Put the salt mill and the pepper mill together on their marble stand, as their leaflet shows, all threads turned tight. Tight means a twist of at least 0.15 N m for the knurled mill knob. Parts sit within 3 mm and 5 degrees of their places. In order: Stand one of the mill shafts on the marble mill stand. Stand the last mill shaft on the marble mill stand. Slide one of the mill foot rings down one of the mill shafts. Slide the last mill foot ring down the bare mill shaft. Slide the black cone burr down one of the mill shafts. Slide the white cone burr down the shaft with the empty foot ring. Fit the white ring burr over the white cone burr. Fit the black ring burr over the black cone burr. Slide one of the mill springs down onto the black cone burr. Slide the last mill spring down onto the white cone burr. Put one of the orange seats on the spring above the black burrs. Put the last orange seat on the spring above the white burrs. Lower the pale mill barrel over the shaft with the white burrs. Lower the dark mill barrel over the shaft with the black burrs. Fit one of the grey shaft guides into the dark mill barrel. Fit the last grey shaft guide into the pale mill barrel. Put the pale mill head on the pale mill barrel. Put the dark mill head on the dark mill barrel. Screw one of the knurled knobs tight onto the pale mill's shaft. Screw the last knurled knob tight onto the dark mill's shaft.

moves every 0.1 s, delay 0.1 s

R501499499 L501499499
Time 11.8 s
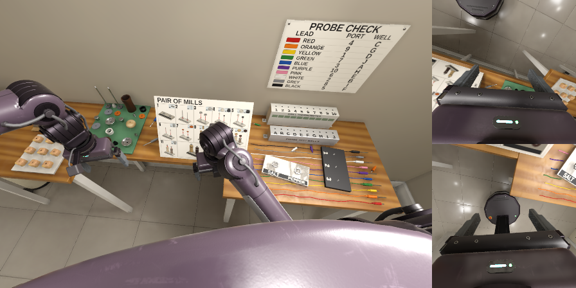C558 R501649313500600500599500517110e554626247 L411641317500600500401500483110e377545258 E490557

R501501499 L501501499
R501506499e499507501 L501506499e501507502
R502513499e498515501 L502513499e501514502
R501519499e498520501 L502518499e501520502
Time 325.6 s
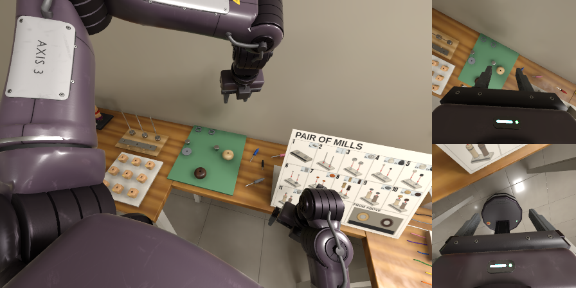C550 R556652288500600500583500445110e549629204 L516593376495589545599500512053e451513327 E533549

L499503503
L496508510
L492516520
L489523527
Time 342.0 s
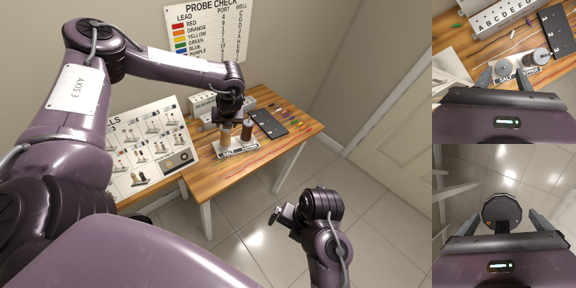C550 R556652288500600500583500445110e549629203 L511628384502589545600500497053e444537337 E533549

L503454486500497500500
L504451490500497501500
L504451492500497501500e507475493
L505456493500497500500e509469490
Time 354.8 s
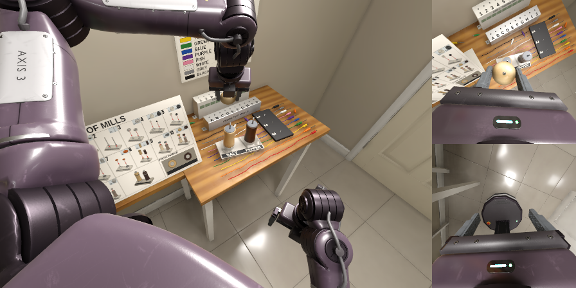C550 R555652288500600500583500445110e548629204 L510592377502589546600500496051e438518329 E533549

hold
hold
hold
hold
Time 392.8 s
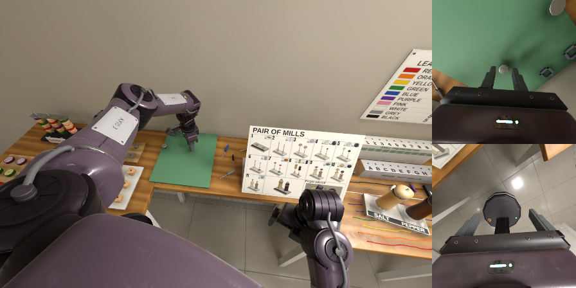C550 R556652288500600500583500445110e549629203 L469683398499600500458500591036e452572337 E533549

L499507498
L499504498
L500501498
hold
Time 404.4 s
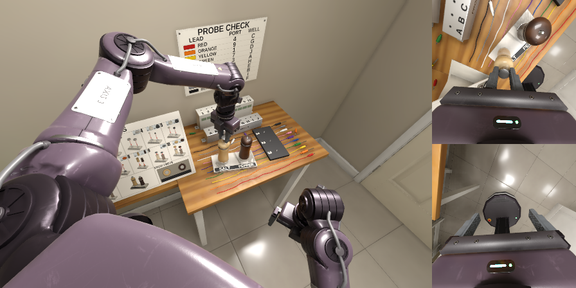C550 R556651288500600500583500445110e550629204 L509646380500600500558500419024e455545339 E533549

L500501498501554500500
L500501498501553500500e503500500
L500501498501553500500e502504500
L500501499500553500500
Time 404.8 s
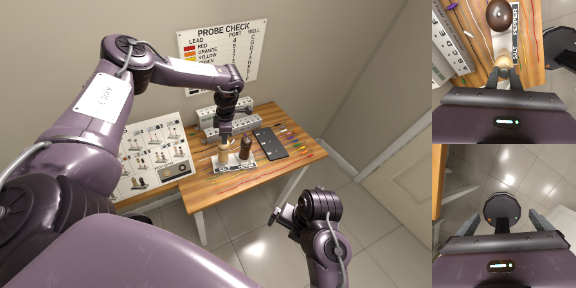C550 R556652288500600500583500445110e550629204 L509647380500600500480500402024e455546339 E533549

L500501499500551500500
L500501499501540500500
L500501499501526500510
L500501499501512500509
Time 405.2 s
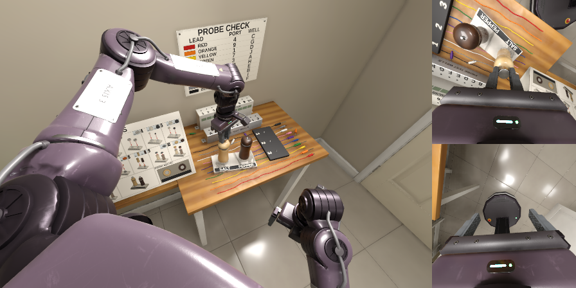C550 R556652288500600500583500445110e549629204 L509647380500600500424500435024e457543339 E533549

hold
hold
L500499498500498500500
L500498498500488500500
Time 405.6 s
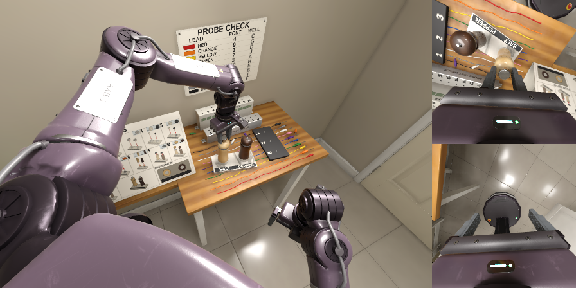C550 R555652288500600500583500445110e549629203 L509648380500600500420500440033e457543338 E533549

L500498498500475500500
L500498498500462500500
L500499499500453500500
L500500499501450500500
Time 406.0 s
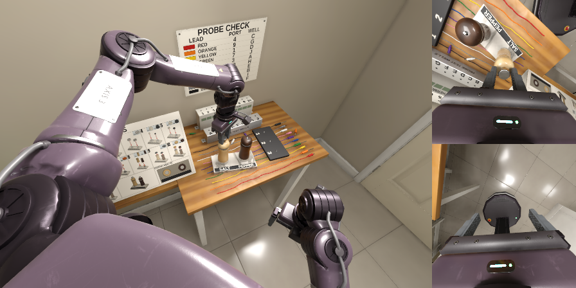C550 R555652288500600500583500445110e549629203 L509648380500600500454500411033e455546339 E533549

L500499498501450500500
L500499498500450500500
L500499498500449500500
L500499498500449500500
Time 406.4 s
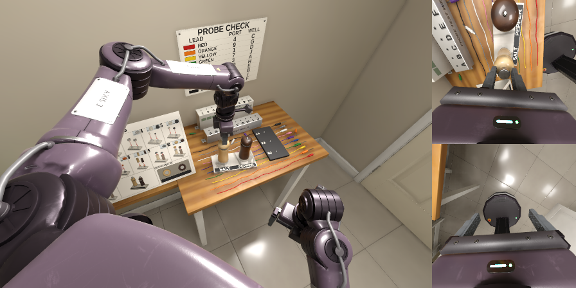C550 R555652288500600500583500445110e549629203 L509648380500600500529500404033e453551339 E533549

L500499499500449500500
L500499499500449500500e503506501
L500499498500450500500e503502501
L500499498501450500500e502501500
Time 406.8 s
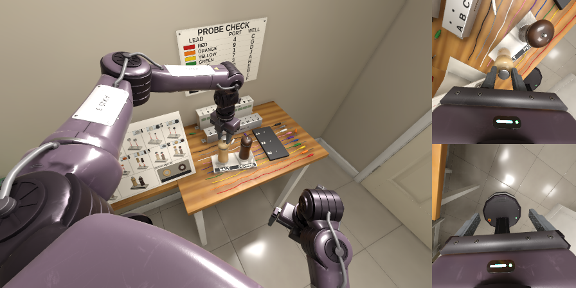C550 R555652288500600500583500445110e549629203 L509648380500600500588500452033e453554339 E533549

L500499498501449500500e502500500
L500498498500449500500
L500499498500450500500e504502501
L500499499500450500500
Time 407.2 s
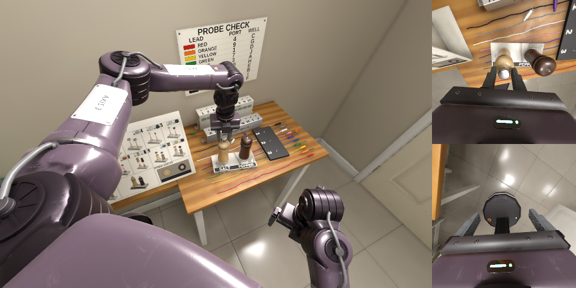C550 R555652288500600500583500445110e549628203 L509647380500600500596500528033e452554339 E533549

L501499498500449500500e505500500
L500500498500449500500e505499501
L500498498500450500500e504498500
L500498498500449500500
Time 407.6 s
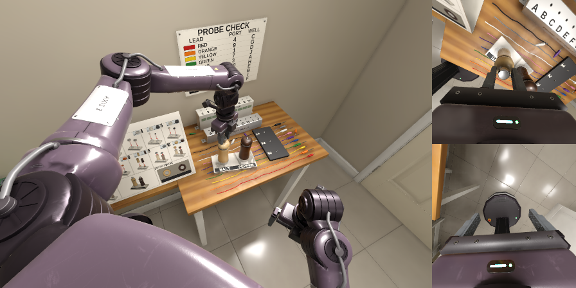C550 R555652288500600500583500445110e549629203 L509648380500600500549500587033e452554339 E533549

L500499498500449500500e504500501
L500500498500449500500
L501498499500450500500e504500501
Re499501503 L500499498500449500500e503500500
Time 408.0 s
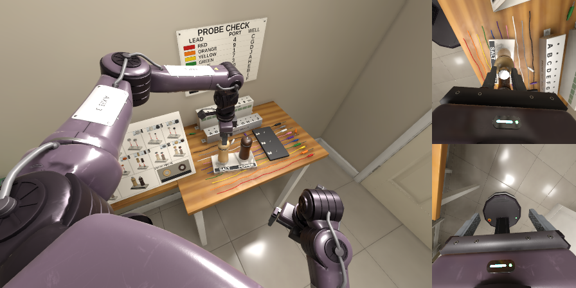C550 R555652288500600500583500445110e549630203 L509648380500600500474500596033e452554339 E533549

L500498498500449500500e503500500
L499499498500449500500e503499499
L500500498500450500500e504502500
L501499499500449500500e504501501
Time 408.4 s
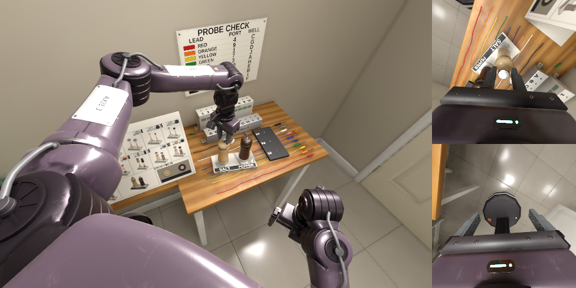C550 R555652288500600500583500445110e549628203 L509648380500600500414500551033e452554339 E533549

Re500501503 L501499498500451500500
L500498498500462500500
L500498499501475500500
L499500498500488500500
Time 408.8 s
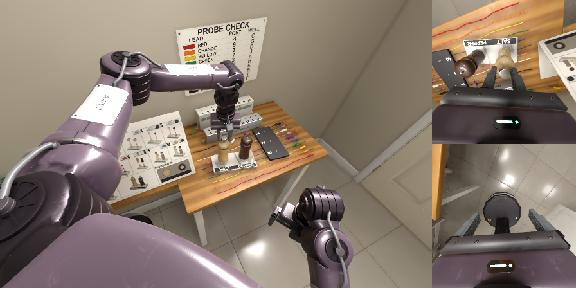C550 R555652288500600500583500445110e549629203 L509648380500600500401500489033e452555339 E533549

L500499498
hold
L501499498501500500482
hold
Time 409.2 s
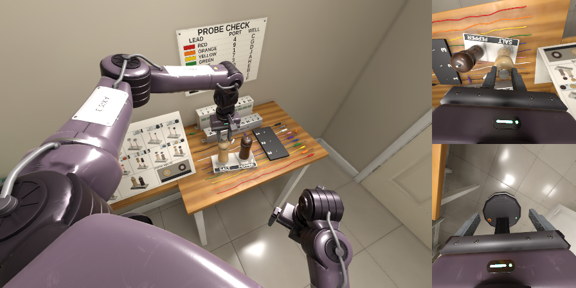C550 R555652288500600500583500445110e549629203 L509648380500600500402500482033e452555339 E533549

L500499499500500500500
hold
hold
L500499498
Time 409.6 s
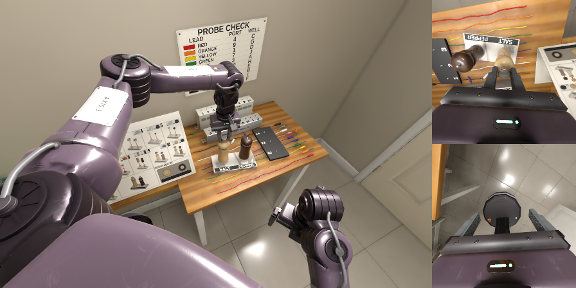C550 R555652288500600500583500445110e549629203 L509648380500600500402500482024e452555339 E533549

hold
hold
L500499498500513500500
L500499498500527500500
L500499498500539500500
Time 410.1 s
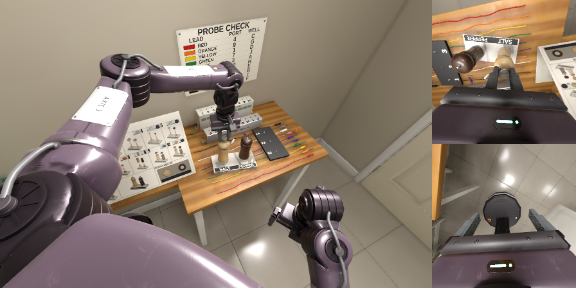C550 R555652288500600500583500445110e549629203 L509648380500600500400500496024e452554339 E533549

L500499498500549500500
L500499498500553500500
L500499498501554500500e507490499
L500499498501554500500
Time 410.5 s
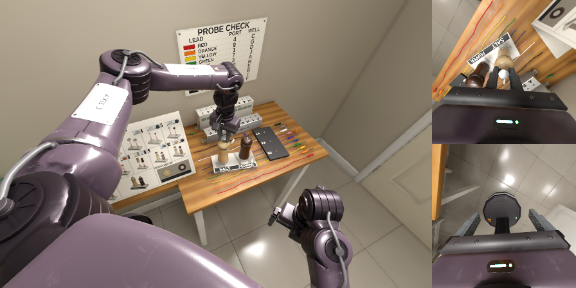C550 R555652288500600500583500445110e549629203 L509648380500600500423500564024e453550339 E533549

L500499499500554500500
L500499499500554501500
L500499498501554500500
L500499498501554500500
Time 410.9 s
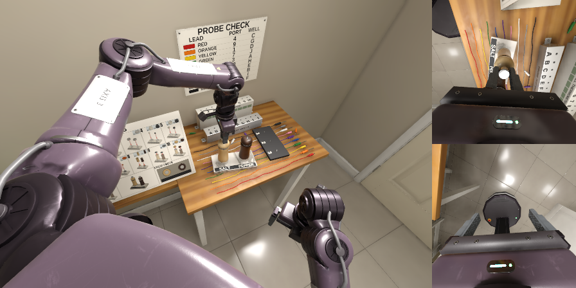C550 R555651288500600500583500445110e549629203 L509647380500600500496500600024e455546339 E533549

L500499499501554500500e505499500
L500499499501553500500e502502501
Re500498501 L500499499500554500500e503503500
L500499499501554500500e503502500
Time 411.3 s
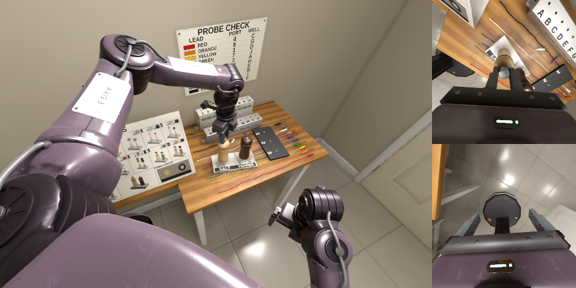C550 R555653288500600500583500445110e549629203 L509649380500600500570500571024e455547339 E533549

L501499499501554500500
L501499499501554500500e503500500
L501499499500554500500e503502500
L500499498500554499500e502502500
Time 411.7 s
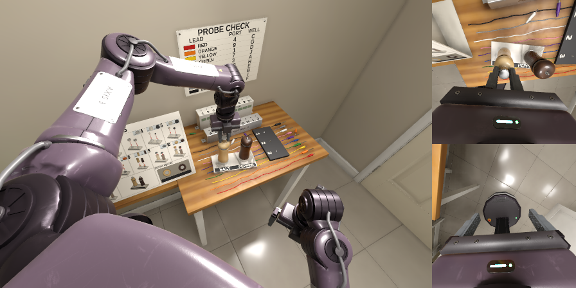C550 R555652288500600500583500445110e549629203 L509648380500600500600500496024e456546339 E533549

L500499498500554499500e502501500
L500499498500554500500e500503501
L501499498500554500500e501505501
L500499498500554500500
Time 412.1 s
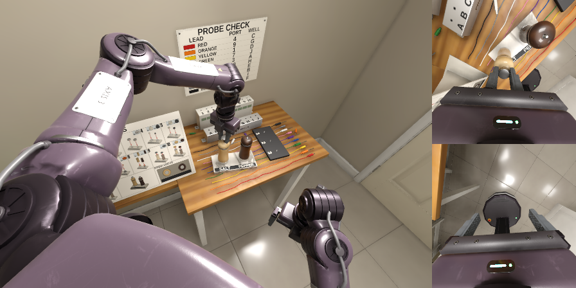C550 R555653288500600500583500445110e549629203 L509649380500600500565500424024e455547339 E533549

L500499498500554500500e503501500
L500499498500554500500e502502500
L500499499500554500500e504501500
L500499499500554500500e504501500
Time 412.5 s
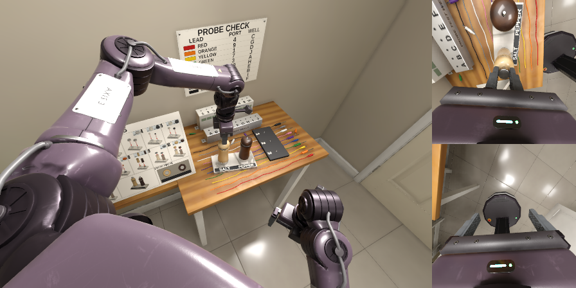C550 R555652288500600500583500445110e549629203 L509648380500600500488500401024e455546339 E533549

L500499498500552500500
L500499498500540500500
L500499498500525500510
L500499498500513500509
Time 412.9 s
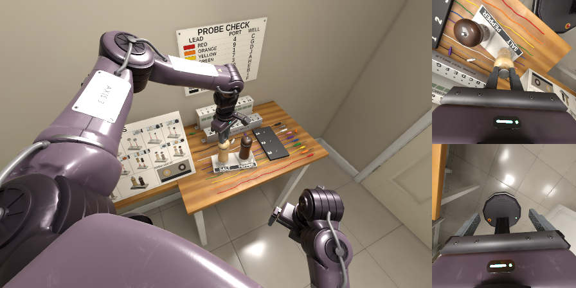C550 R555652288500600500583500445110e549629203 L509648380500600500429500430024e456544339 E533549

hold
hold
hold
hold
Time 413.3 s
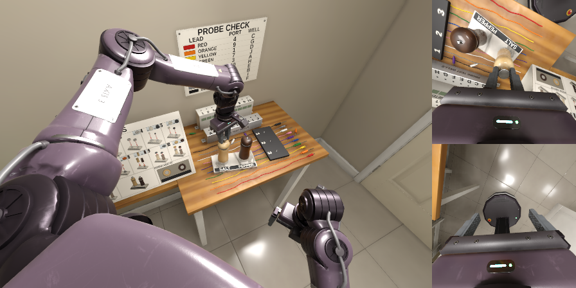C550 R555652288500600500583500445110e549629203 L509648380500600500424500436033e456544339 E533549

L501499499500497500500
L501499499500487500500
L500499498500475500500
L499499498500462500500
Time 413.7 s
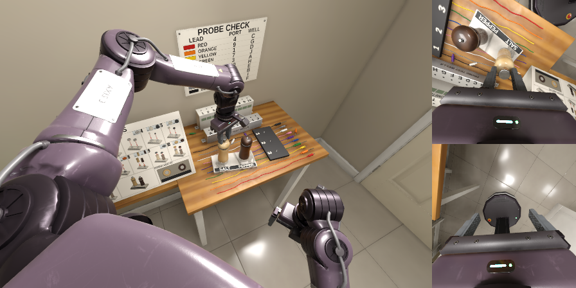C550 R555652288500600500583500445110e549629203 L509648380501600500433500426033e455545339 E533549

L500499499500453500500
L500499499500450501500
L500499498500450501500
L500499498501449500500
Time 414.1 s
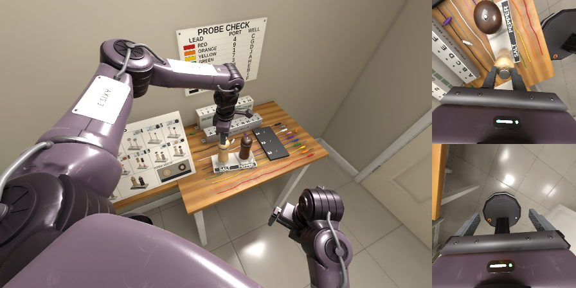C550 R555652288500600500583500445110e549629203 L509648380500600500498500400033e454550339 E533549

L500499498501450500500
L500499498500450500500
L500499498500449500500
L500499498500449500500e503502500
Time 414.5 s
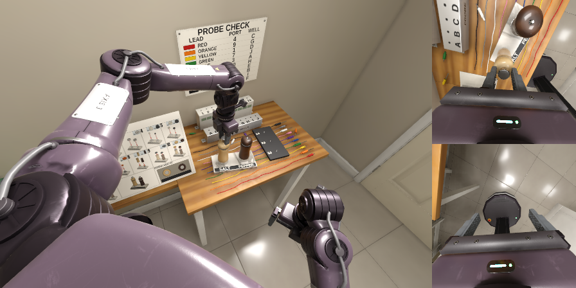C550 R555652288500600500583500445110e549629203 L509648380500600500568500427033e452554339 E533549

L500499499500450500500
L501498499500450500500e504500501
Re500499502 L500499498500449500500
L500498498501449500500e502499500
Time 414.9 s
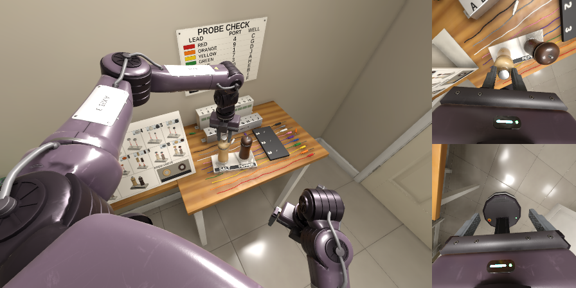C550 R555651288500600500583500445110e549628203 L509647380500600500600500496033e453552339 E533549

L499499498500449500500
L499500498500450500500e503502500
L501499498500450500500e505499501
L501499498500449500500e505498501
